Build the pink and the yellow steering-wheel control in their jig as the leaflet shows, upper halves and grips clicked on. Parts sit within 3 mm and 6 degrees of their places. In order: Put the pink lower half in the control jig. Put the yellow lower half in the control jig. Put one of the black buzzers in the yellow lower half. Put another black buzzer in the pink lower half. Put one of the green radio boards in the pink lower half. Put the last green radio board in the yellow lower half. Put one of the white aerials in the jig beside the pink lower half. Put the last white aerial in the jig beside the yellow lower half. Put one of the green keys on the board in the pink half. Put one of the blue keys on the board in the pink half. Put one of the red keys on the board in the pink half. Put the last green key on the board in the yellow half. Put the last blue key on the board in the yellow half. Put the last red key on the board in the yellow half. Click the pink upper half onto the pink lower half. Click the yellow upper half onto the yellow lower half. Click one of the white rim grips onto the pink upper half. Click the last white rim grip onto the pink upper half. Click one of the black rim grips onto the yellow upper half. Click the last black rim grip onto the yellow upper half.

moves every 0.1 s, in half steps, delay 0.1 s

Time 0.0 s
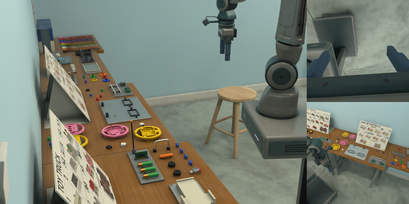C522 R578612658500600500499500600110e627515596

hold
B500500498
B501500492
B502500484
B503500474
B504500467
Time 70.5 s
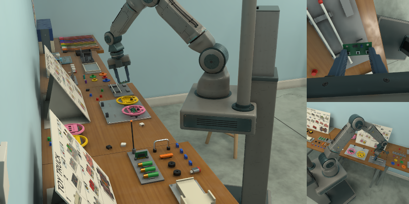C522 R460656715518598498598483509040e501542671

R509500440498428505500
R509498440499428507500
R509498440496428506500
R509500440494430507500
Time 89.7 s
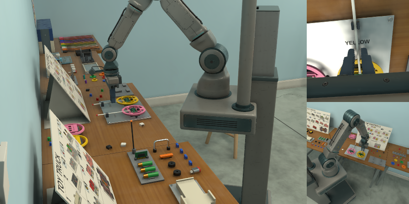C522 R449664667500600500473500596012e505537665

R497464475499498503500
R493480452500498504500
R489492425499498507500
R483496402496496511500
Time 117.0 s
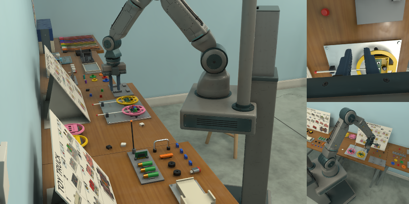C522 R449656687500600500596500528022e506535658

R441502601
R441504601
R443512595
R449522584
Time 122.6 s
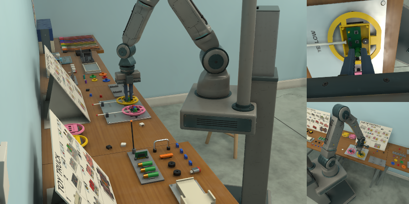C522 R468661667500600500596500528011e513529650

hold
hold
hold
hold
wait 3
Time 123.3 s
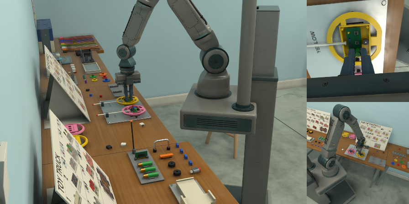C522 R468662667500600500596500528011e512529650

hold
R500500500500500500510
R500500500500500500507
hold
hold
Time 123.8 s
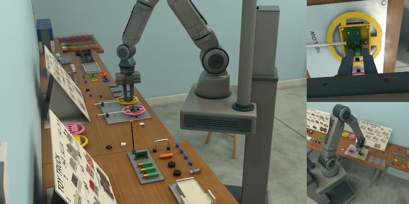C522 R468662667500600500596500528018e512529650

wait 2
R500490500
R500480500
R494472505
R480472514500500500504
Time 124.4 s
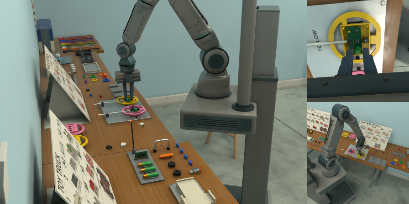C522 R468660667500600500596500528018e514528650

R455480532
R436492548
R417500559
R409502565
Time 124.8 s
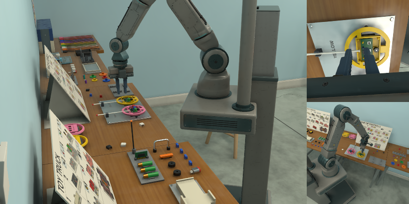C522 R458656674500600500596500528022e512530652

R405500567
R405500567
R406502568
R406504568
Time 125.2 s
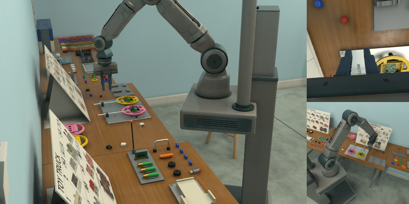C522 R438656688500600500596500528022e500539658

R411512564
R420522555
R440526542
R462522527
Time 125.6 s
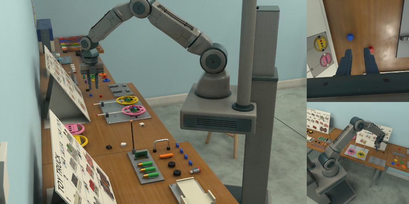C522 R421659701501600500596499528022e488554666

R484512512
hold
hold
hold
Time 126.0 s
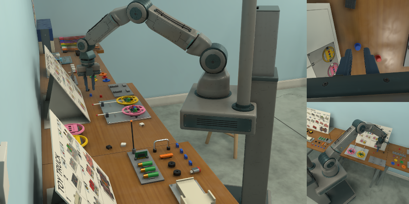C522 R417662704500600500596500528022e485559668

R500506500
R500512500
R500524500
R500530500
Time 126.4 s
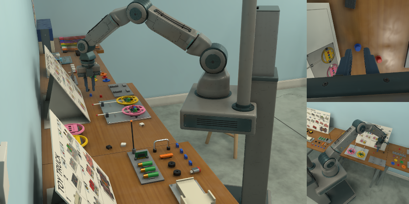C522 R417663704500600500596500528022e485560668

R500528500
R500518500
hold
hold
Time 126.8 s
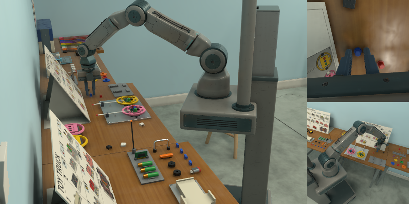C522 R417668704500600500596500528022e483563669

R500500500500500500486
hold
hold
R500500500500500500496
R500500500500500500496
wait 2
R500492500
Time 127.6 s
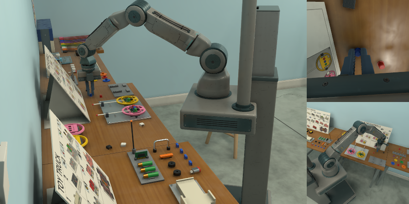C522 R417668704500600500596500528010e483563669

R502482499
R505464497
R514450491
R531450481
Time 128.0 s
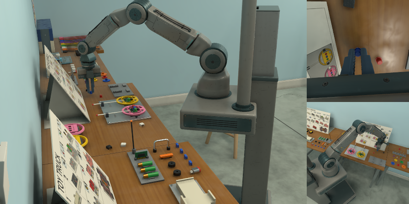C522 R418663703500600500596500528010e484560668

R551460467
R572476455
R585488447
R590496442
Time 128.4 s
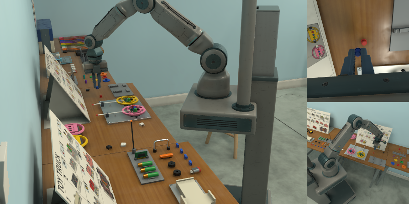C522 R430656696499600500596500528010e492548664

R590498442
R592500441
R591500444
R589500445
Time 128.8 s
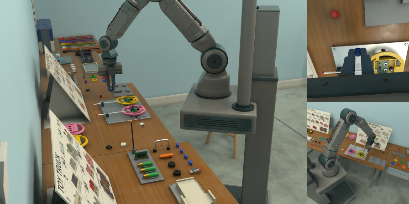C522 R449656683499600500596500528010e503536657

R584500447
R568500457
R549500468
R527506483
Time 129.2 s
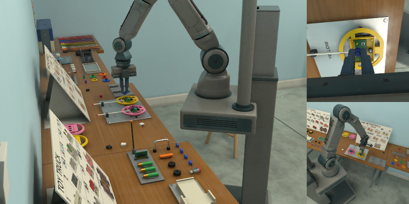C522 R464656673499600500596500528010e514529652

R512510492
hold
R500504500
hold
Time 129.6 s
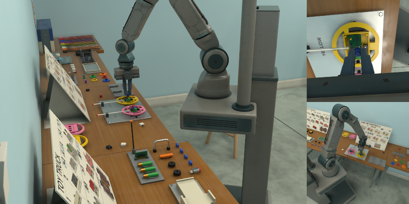C522 R467658671500600500596500528010e515528652

hold
hold
R500504500
R500508500
R502512499
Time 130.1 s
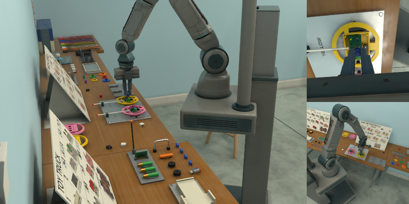C522 R467658671500600500596500528010e514528652

R502512499
R500512500
R500512500
R500510500
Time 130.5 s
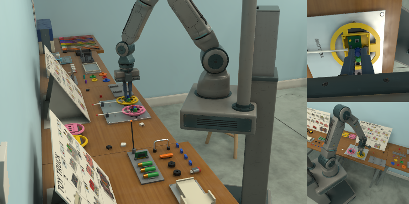C522 R467660671500600500596500528010e513529652

R500508500
hold
hold
hold
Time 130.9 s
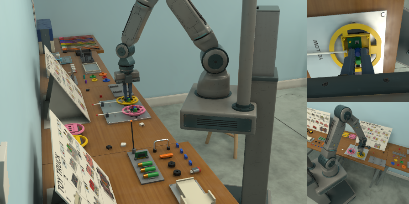C522 R467662671500600500596500528010e511530652

R500500500500500500510
R500500500500500500508
hold
hold
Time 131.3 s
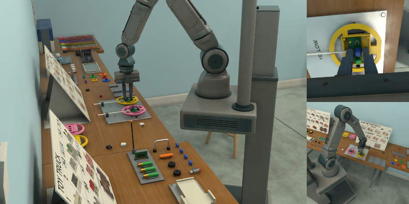C522 R467662671500600500596500528018e511530652

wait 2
R500492500
R500482500
R494474505
R485472511500500500504
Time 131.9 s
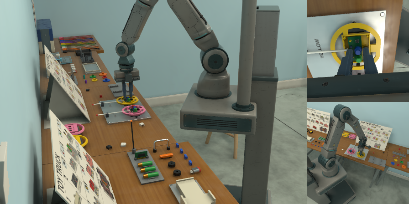C522 R467660671500600500596500528018e513529652

R465480525
R445490539
R428500554
R419502562
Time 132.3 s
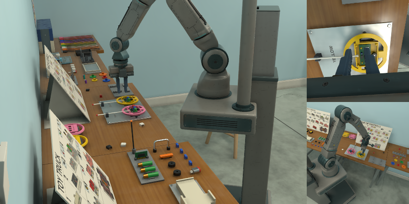C522 R458656678500600500596500528022e511530653

R413502565
R413504563
R420514560
R430522553
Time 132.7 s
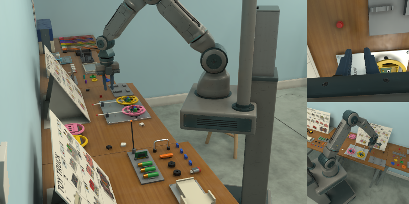C522 R441657691500600500596500528022e500539660

R449524537
R469520523
R485510511
R495504504
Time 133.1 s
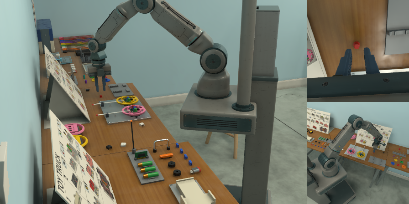C522 R431661698500600500596500528022e492549665

hold
hold
R500504500
R500512500
R500524500
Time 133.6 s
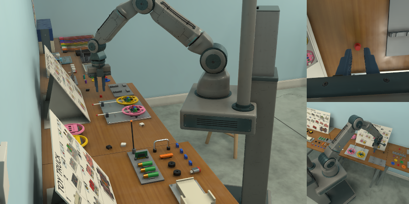C522 R431662699500600500596500528022e492549665

R500532500
R500528500
R500518500
R500508500
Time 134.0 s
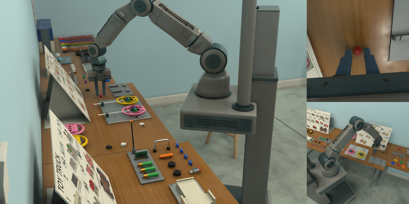C522 R431667699500600500596500528022e489552666

hold
hold
R500500500500500500485
hold
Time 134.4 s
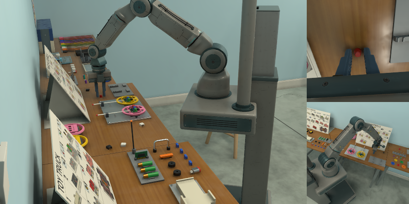C522 R431669699500600500596500528022e489553666

hold
hold
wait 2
R500490500500500500490
R502478499
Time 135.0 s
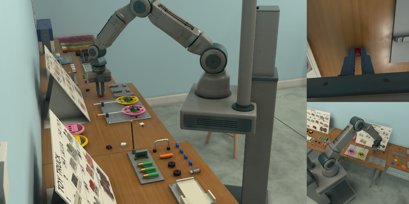C522 R431669699500600500596500528011e489553666

R509460496
R517448490
R539450475
R561462460
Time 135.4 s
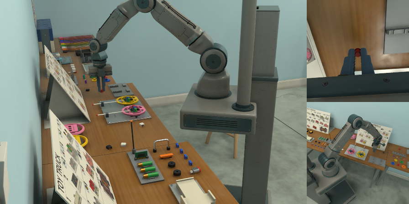C522 R433660697500600500596500528011e493548664

R580478449
R591490444
R595498440
R592500441
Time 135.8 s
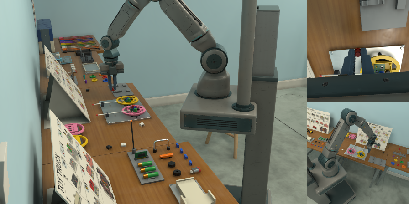C522 R450656686499600500596500528011e504536658

R575500452
R556502465
R533508480
R514510491
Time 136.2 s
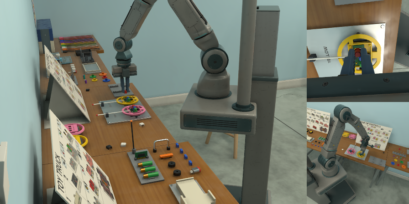C522 R465656677500600500596500528011e513529654

R501508497
hold
hold
hold
R500502500
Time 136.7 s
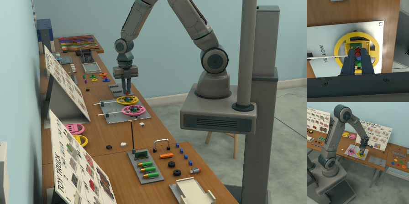C522 R465658676500600500596500528011e513529654

R502508499
R503512501
R503512501
R500510500
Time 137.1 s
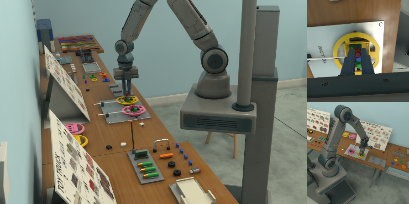C522 R466659676500600500596500528011e512529654

R500510500
R500512500
R500512500
hold
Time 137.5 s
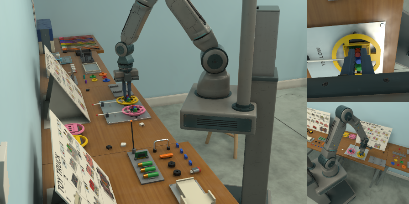C522 R466662676500600500596500528011e511531654

hold
hold
R500500500500500500510
R500500500500500500508
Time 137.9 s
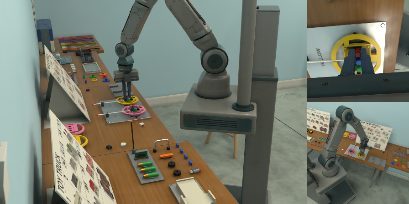C522 R466662676500600500596500528016e510531655

hold
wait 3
R501492502
R502482499
R501472493
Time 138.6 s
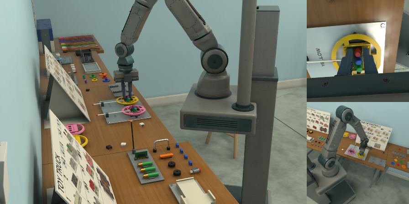C522 R466662676500600500596500528019e511531654

R501470479500500500540
R499480456500500500540
R502492433500500500540
R496498411500500500540
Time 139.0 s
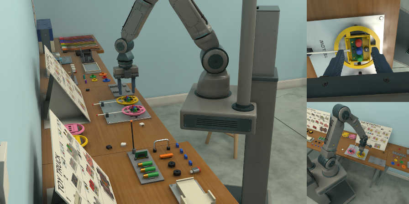C522 R466657672500600500596500528059e515528651

R492498398500500500533
R486500390
R479500390
R470500395
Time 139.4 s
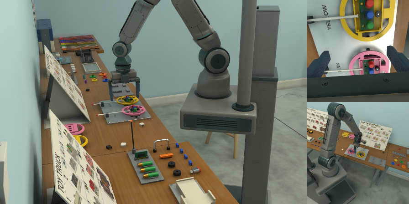C522 R464656651500600500596500528110e516527642

R461500399
R453500400
R446502404
R438502410
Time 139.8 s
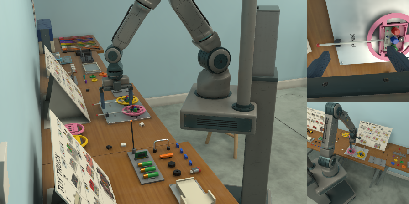C522 R456656630500600500596500528110e513531631

R430500416
R422500424
R417500431
R413500437497500499500
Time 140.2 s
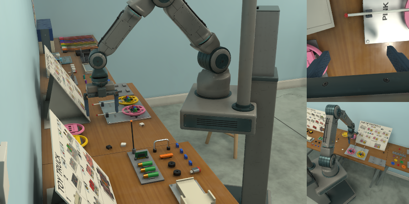C522 R441656612500600501596500528110e506539621

R409502443
R412508453
R420514460
R441516473
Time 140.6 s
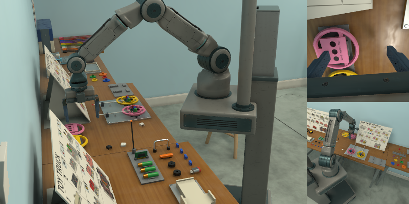C522 R423657600501600500596499527110e495552616

R462516485
R483510492
hold
R500500500
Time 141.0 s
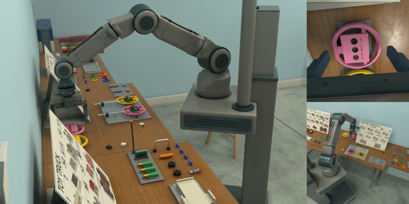C522 R413660596501600500596499527110e489561614

hold
R500502500
R500510500
R500520500
